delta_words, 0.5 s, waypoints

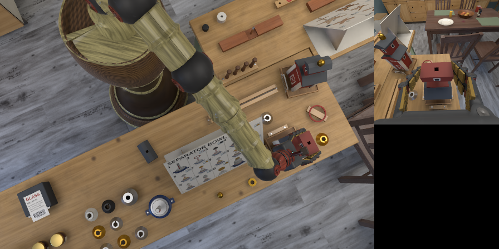R 449 1224 77, 72 62 33, 42 -1 -91, 83. Base. Camera 1511, 0 99 12, 100 0 0

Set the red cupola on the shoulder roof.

R down 8 close 9 B500500500
